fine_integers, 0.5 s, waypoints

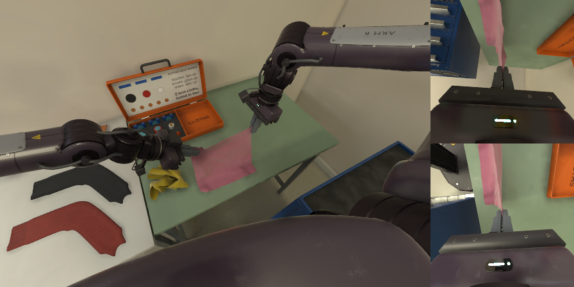R 457 -256 192, -4 18 -98, 98 18 0, 2. L 419 -37 194, 13 -75 -64, 98 17 0, 2. Base. Head -16 54. Camera 126 -21 641, 56 -16 -82, -27 -96 0
45694,-25630,19234,-19191,-23012,-1693,185,41867,-3684,19421,15282,18241,-7136,189,0,0,0,-2783,9489

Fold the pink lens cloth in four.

50419,-24693,16513,-19228,-22901,-1891,44,46699,-2690,16574,15278,18237,-7122,0,-1,0,1,-2796,9489
